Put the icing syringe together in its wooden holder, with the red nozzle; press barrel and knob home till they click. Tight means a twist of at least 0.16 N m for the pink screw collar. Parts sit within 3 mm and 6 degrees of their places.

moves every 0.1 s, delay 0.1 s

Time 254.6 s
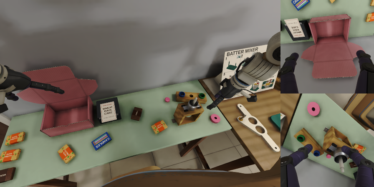C553 R586627335489599512435502424065t500459646i500540646e628536292 L412590318494594533402500481126t500575646i500426647e379511259

R534539499497486494500
R530540500497485495500
R527542500497485495500e487520516
R519536501497488495500
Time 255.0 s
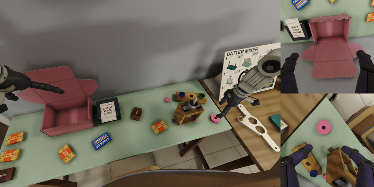C553 R601645335495600504454502411065t500459646i500540646e626541295 L412590318494594533402500481126t500575646i500426647e379511259

R510527500498491497500
R503514499
R500503498501499499500
hold
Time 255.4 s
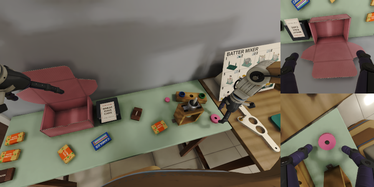C553 R607658335499600500466500406065t500459646i500540646e621547299 L412590318494594533402500481126t500575646i500426647e379510258

R499498499
hold
hold
R498505500
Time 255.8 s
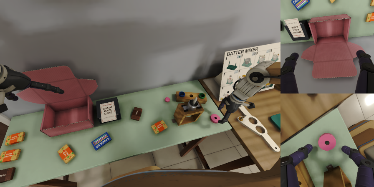C553 R607658335500600501466500406065t500459646i500540646e621547300 L412590318494594533402500481126t500575646i500426647e380510259

R496513500
R497516500
R498515500t500505500i500495500
R499515499
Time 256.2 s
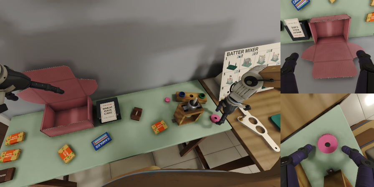C553 R606664336500600500466500406065t500459646i500540646e618550302 L412590318494594533402500481126t500575646i500426647e380510259

R499513498t500505500i500495500
R500507498t500505500i500495500
Rt500505500i500495500
Rt500505500i500495500
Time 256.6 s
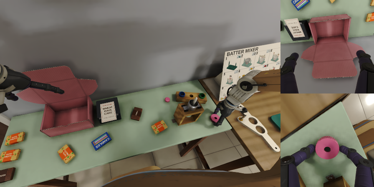C553 R606669336500600500466500406052t500465646i500534646e616554303 L412590318494594533402500481126t500575646i500426647e380510259

R499498499t500505500i500495500
Rt500503499i500495499
Rt500509498i500485497
Rt500515496i500476494
Rt500517496i500475493
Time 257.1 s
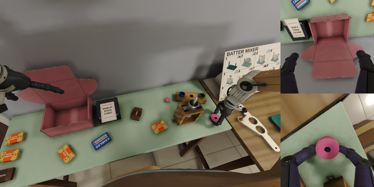C553 R606669336500600501466500406047t500468646i500531646e616554303 L412590318494594533402500481126t500575646i500426647e380510259

R500496499t500518495i500475493
R499486499500498500500t500519495
R497474499500494500500t500518495
R490462497500485500500
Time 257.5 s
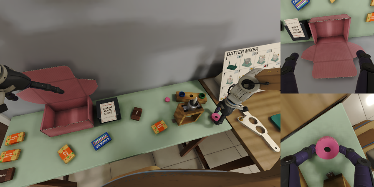C553 R606665336500600501469501405045t500469646i500531646e617553302 L412590318494594533402500481126t500575646i500426647e380510259

R483454496499475500500
R477450496499470500500
R474452495499469500500
R472454495499469499500
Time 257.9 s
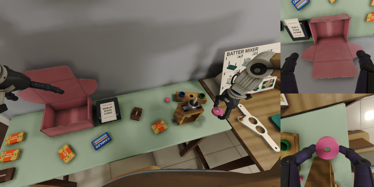C553 R598646335500600501506501400045t500469646i500531646e622543299 L412590318494594533402500481126t500575646i500426647e379510259

R470455495499470500500
R468456495499470500500
R466456495499469500500
R464458495499469500500
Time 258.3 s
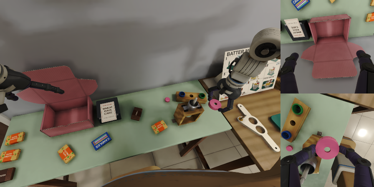C553 R585627333500600501550501413045t500469646i500531646e622535300 L412590318494594533402500481126t500575646i500426647e380510259

R462460494499469500500e478470517
R460465493499470500500e473466518
R459472493499471500500
R468493494499475500500
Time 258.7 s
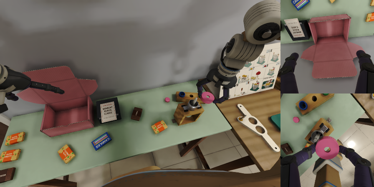C553 R569611332499600501583501445045t500469646i500531646e614524306 L412590318494594533402500481126t500575646i500426647e380510259

R481511496499481500500
R492512498500489500500
hold
R500499498500500501500
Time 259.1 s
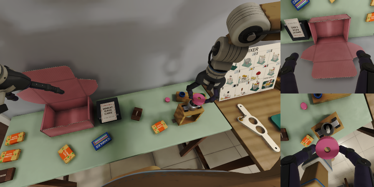C553 R562614330500600500594500467045t500469646i500531646e607522311 L412590318494594533402500481126t500575646i500426647e380510259

hold
R500499500
R503502507
R505506514
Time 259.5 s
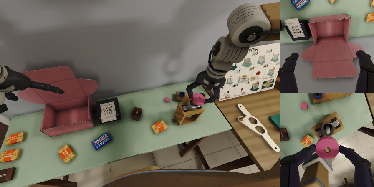C553 R562614331499600500594501466045t500469646i500531646e607523311 L412590318494594533402500481126t500575646i500426647e380510259

R506511515
R505515511
R503517506
R501516501
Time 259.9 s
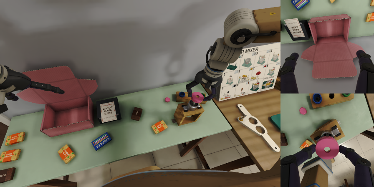C553 R564620337499600500594501466045t500469646i500531646e606525312 L412590318494594533402500481126t500575646i500426647e380510259

R500512499
R500508498
R500504498
hold
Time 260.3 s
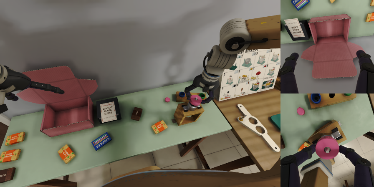C553 R564626337499600500594501466045t500469646i500531646e605529313 L412590318494594533402500481126t500575646i500426647e380510259

hold
R499504498
R499509498
R499510499
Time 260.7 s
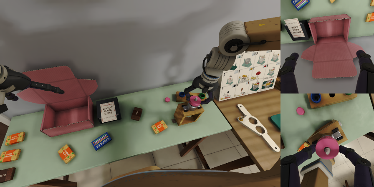C553 R564627337499600500594501466045t500469646i500531646e605530313 L412590318494594533402500481126t500575646i500426647e380510259

R499508499
R500504498
hold
hold
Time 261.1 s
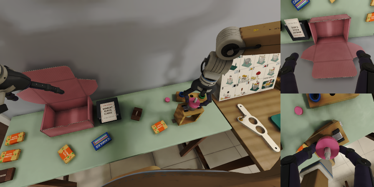C553 R564631337499600500594501466045t500469646i500531646e604532314 L412590318494594533402500481126t500575646i500426647e380510259

hold
R499500499
R499501499500504500500
R499501499500522500500
R500501499500542500500e499503501
R500500499500552500500
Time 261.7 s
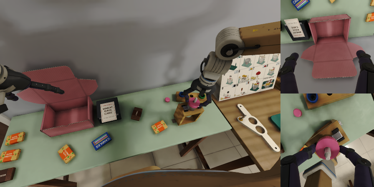C553 R564631337500600500588500453045t500469646i500531646e604533314 L412590318494594533402500481126t500575646i500426647e380510259

R500500498500553500500
R500501498501553500500
R500500498501553500500
R500500498500554500500
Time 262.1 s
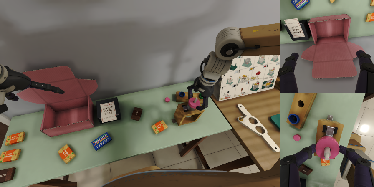C553 R564631337500600500529500404045t500469646i500531646e605535314 L412590318494594533402500481126t500575646i500426647e380511259

R500500499500555500500e499504502
R500500498500554500500
R500500498501554500500
R500500498501554500500
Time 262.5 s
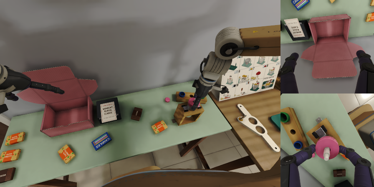C553 R564631337500600500451500413045t500469646i500531646e605537314 L412590318494594533402500481126t500575646i500426647e380510259

R499500498500554500500
R499500498500554500500e497503502
R499500498500554500500
R499500498500554500500
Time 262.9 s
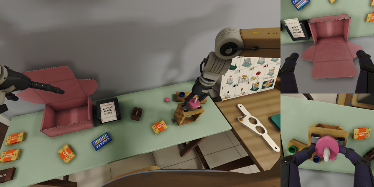C553 R564631337500600500403500475045t500469646i500531646e606539313 L412590318494594533402500481126t500575646i500426647e380510259

R499500498500554500500e496498503
R499500498500553500500
R499499498500554500500
R499499498500554500500
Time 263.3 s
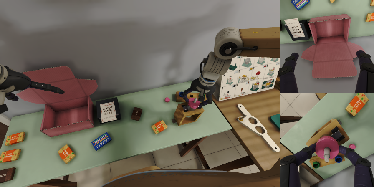C553 R564631337501600500415500553045t500469646i500531646e605539314 L412590318494594533402500481126t500575646i500426647e380511259

R499500498500554500500e497498502
R499499498500554500500
R499499498500551500500t500513497i500481495
R499500499500531500500t500504499i500493499e498502501
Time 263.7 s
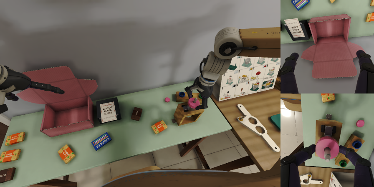C553 R564631337501600499480501598045t500469646i500531646e605539314 L412590318494594533402500481126t500575646i500426647e380511259

R499499499500511500500t500499500i500501500
Rt500497500i500503500
Rt500495500i500504500
Rt500495500i500504500
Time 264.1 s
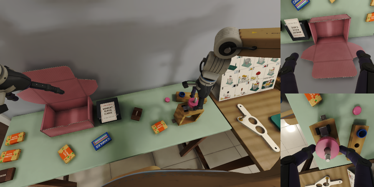C553 R564631337501600499507501600050t500467646i500533647e605540314 L412590318494594533402500481126t500575646i500426647e380511259

hold
R500499498
R500499498501497500500
R500499499501478500500
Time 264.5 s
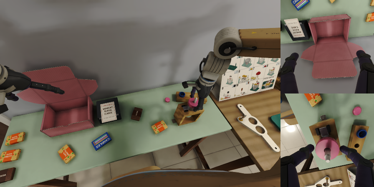C553 R564631337500600499507501600058t500462646i500537647e605540314 L412590318494594533402500481126t500575646i500426647e380511259

R500498499500457500500
R500498499500449500500e497495502
R500499498500446500500
R499498498500446500500
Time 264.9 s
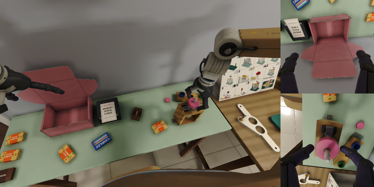C553 R564631337501600500456500590058t500462646i500537647e605538314 L412590318494594533402500481126t500575646i500426647e380510259

R499498499500446500500e496493503
R500498499500446500500
R500499499500446500500
R500499499500447500500
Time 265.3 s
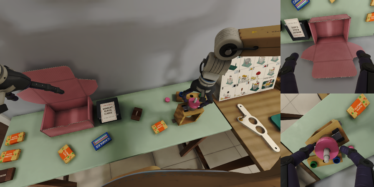C553 R564631337500600500404500528058t500462646i500537647e605536314 L412590318494594533402500481126t500575646i500426647e380510259

R500498499500447500500e496494502
R500498498500446500500
R499499498500447500500
R500499499500447500500
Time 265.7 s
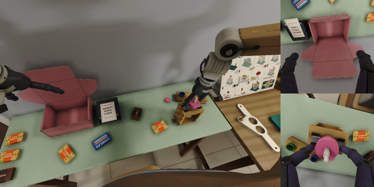C553 R564631337500600500414500449058t500462646i500537647e604534314 L412590318494594533402500481126t500575646i500426647e380510259

R500498499501446500500e495493502
R500498499501447500500e498498501
R500498499500447500500
R500499498500448500500
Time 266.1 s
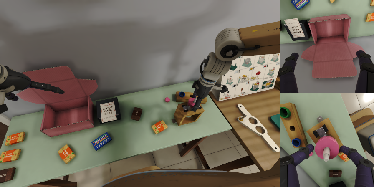C553 R564631337500600501479500402058t500462646i500537647e604532314 L412590318494594533402500481126t500575646i500426647e380510259

R500499498500446500500
R500498499500445500500e499501501
R500498499501446500500
R500499499501446500500
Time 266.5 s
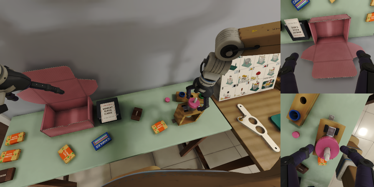C553 R564631337500600500556500417058t500462646i500537647e604532314 L412590318494594533402500481126t500575646i500426647e380511259

R500499499500447500500
R500498498500446500500e498501501
R500498498500446500500
R500499498500446500500
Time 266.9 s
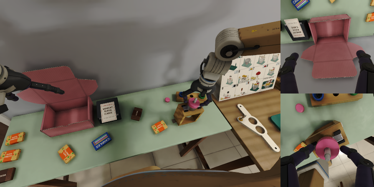C553 R564631337499600500599501484058t500462646i500537647e603532314 L412590318494594533402500481126t500575646i500426647e380511259

R500499499500446500500
R499498499500447500500
R499498499500451500500
R500499499500470500500
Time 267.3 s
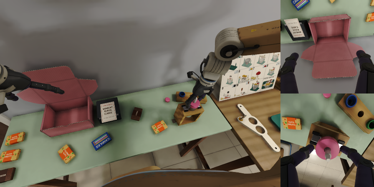C553 R564631337500600499579501561058t500462646i500537647e602530315 L412590318494594533402500481126t500575646i500426647e380510259

R501499499500490500500
R500498499
Rt500505500i500495500
R500498499500500500500
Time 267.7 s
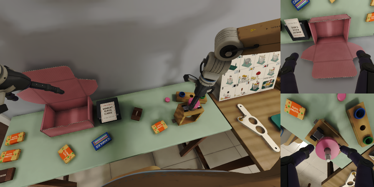C553 R564631337500600499560501580058t500462646i500537647e602529315 L412590318494594533402500481126t500575646i500426647e380510259

Rt500505500i500495500
Rt500505500i500495500
Rt500500501i500499500
Rt500506499i500490498
Rt500512497i500481495
Rt500517495i500475492
hold
Rt500518495i500475492
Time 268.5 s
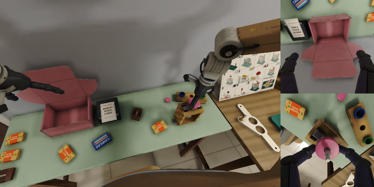C553 R564631337500600499560501580046t500469646i500531646e602529315 L412590318494594533402500481126t500575646i500426647e380510259

Ri500475493
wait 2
R500498498500522500500
R500498498500545500500
R500499499501553500500e501504500
R500498499501554500500
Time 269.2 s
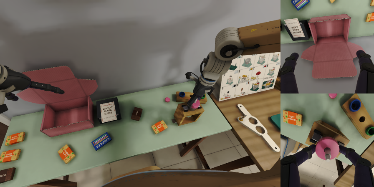C553 R564631337500600499582501557045t500469646i500531646e603531315 L412590318494594533402500481126t500575646i500426647e380510259

R500498498500553500500
R500498498500554500500
R500498499500553500500
R500498499500554500500
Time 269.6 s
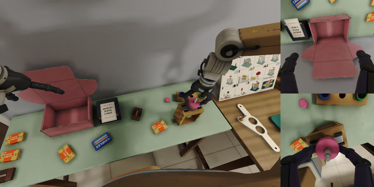C553 R564632337500600500598500479045t500469646i500531646e604533314 L412590318494594533402500481126t500575646i500426647e380511259

R500498499500555500500e500503500 Le501502502
R500498498500553500500
R500498499500554500500
R500498499501553500500
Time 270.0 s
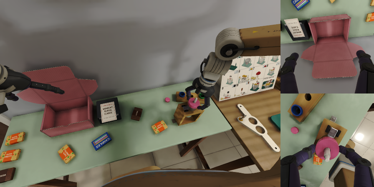C553 R564631337500600500551500414045t500469646i500531646e605535314 L412590318494594533402500481126t500575646i500426647e380511259

R500498498501552500500
R500498499500553500500e499502500
R500498499500553500500
R500498499501554500500
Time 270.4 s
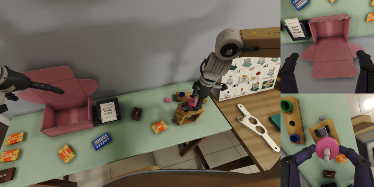C553 R564632337500600500473500404045t500469646i500531646e605538313 L412590318494594533402500481126t500575646i500426647e380511259

R500498499501554500500
R500498499500554500500
R500498499500554499500e496502503
R500497499500554499500e495497504
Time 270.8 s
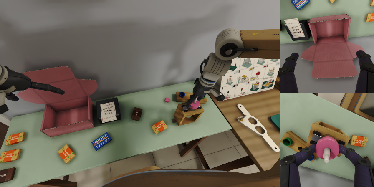C553 R564632337500600500412500453045t500469646i500531646e606540313 L412591318494594533402500481126t500575646i500426647e380511259

R500497499500553500500e498496501
R500498499500554500500
R500498499500553499500
R500497499500554499500e496498503
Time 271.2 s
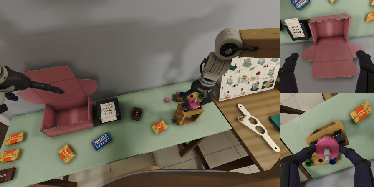C553 R564632337500600500405500532045t500469646i500531646e606539313 L412590318494594533402500481126t500575646i500426647e380511259

R500497499501554500500
R500497499501554500500e499500501
R500497499500554500500
R500498499500549500500t500513497i500480495
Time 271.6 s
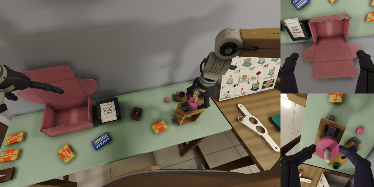C553 R564631337500600500459500591045t500469646i500531646e606539313 L412590318494594533402500481126t500575646i500426647e380511259

R500497499500531500500t500504499i500493499
Rt500499500i500501500
Rt500497500i500503500
Rt500496500i500505500
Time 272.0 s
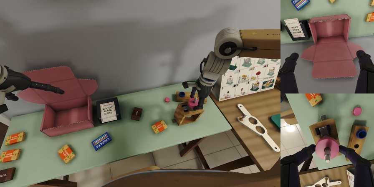C553 R564631337500600499506501600048t500467646i500532647e606541313 L412590318494594533402500481126t500575646i500426647e380511259

hold
R500499498
Rt500499500
R500499498500496500500t500499500
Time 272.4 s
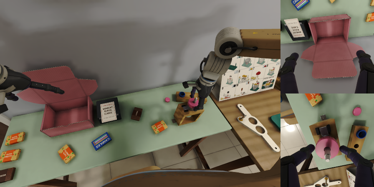C553 R564631337500600499505501600056t500464646i500536647e606541313 L412590318494594533402500481126t500575646i500426647e380511259

R500499499500478500500
R500498499500458500500e495494504
R499498498500448500500
R499498499501447500500
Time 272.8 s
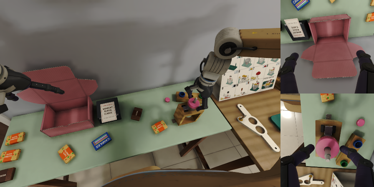C553 R564631337500600499463501593057t500463646i500536647e605540313 L412590318494594533402500481126t500575646i500426647e380511259

R500499499500446500500
R500498499500445500500
R500498498500446500500e497494502
R500499498500447500500
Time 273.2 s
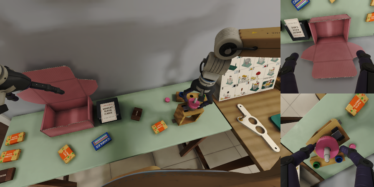C553 R564631337501600500407501536057t500463646i500536647e605538314 L412590318494594533402500481126t500575646i500426647e380511259

R499499499500446500500
R500499499500446500500e497495502
R500498498500446500500
R500498499500447500500
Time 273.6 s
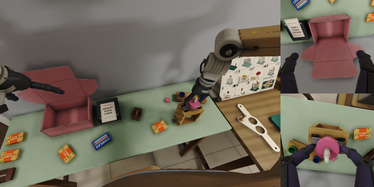C553 R564631337500600500410500456057t500463646i500536647e605536314 L412590318494594533402500481126t500575646i500426647e380511259

R500498499500447500500e496494502
R500498499500447500500
R500499498500447500500
R500499498500446500500
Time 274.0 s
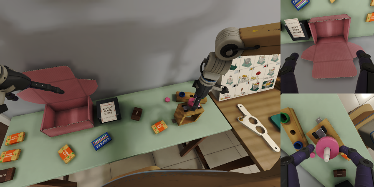C553 R564631337500600500470500405057t500463646i500536647e604533314 L412590318494594533402500481126t500575646i500426647e380511259

R500498499501447500500
R500498499501445500500
R500498499500446500500
R499499498500447500500
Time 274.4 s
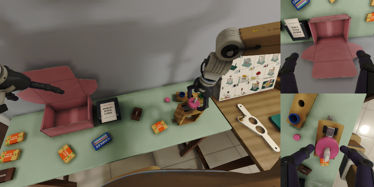C553 R564631337500600500549501413057t500463646i500536647e604532314 L412590318494594533402500481126t500575646i500426647e380511259

R500499498500447500500e498503501
R500498499500447500500
R500498499500446500500
R500499499500447500500
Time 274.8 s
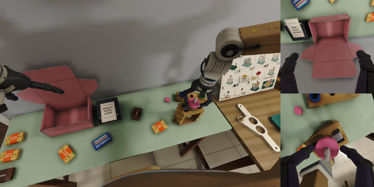C553 R564631337500600500597500476057t500463646i500536647e603531314 L412590318494594533402500481126t500575646i500426647e380511259

R500499499500446500500e500502501
R500498499500447500500
R500498498500447500500
R500499498500450500500t500505500i500495500
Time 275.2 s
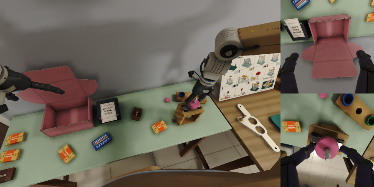C553 R564632337500600499584500554057t500463646i500536647e603532315 L412590318494594533402500481126t500575646i500426647e380511259

R499500499500469500500
Rt500505500i500495500
R500499499t500505500i500495500
Rt500503499i500495499
